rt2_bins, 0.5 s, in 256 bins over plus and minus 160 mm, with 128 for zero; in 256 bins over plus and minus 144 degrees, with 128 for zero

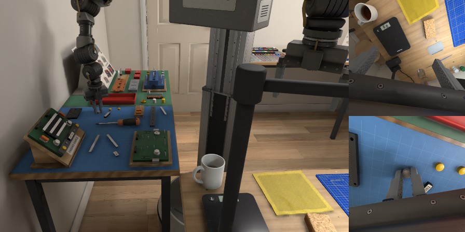R 301 -491 14, 0 0 -100, -93 36 0, 17. L 398 412 363, 0 0 -100, 0 100 0, 110. Camera 998 479 590, -72 -51 -47, -59 81 2

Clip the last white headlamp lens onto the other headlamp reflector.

0 128 131 142 128 128 129 254 128 128 128 128 128 128 0
